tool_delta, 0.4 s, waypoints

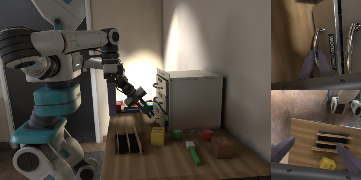R -93 209 722, 0 100 0, -10 0 100, 128. L 77 369 1087, 62 78 4, 78 -62 6, 13. Base. Camera 417, -1 20 98, 100 4 0

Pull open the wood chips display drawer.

R501500499500500500500 L499382402543500500487 B500500500
